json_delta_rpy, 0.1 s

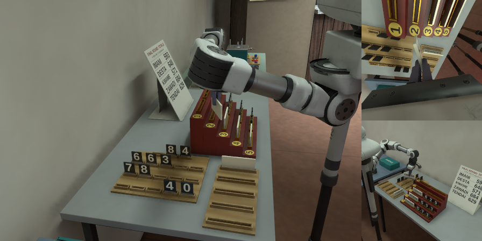R 525 -254 248, -3 18 -98, -98 -19 0, 5. Base. Camera 627 780 664, 3 -90 -43, -100 -1 -4

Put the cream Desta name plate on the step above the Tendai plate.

{"arm": {"position": {"x": -0.2, "y": -24.3, "z": 2.3}, "rotation": {"roll": 0.0, "pitch": 0.0, "yaw": -4.0}, "grip": 0.00}}
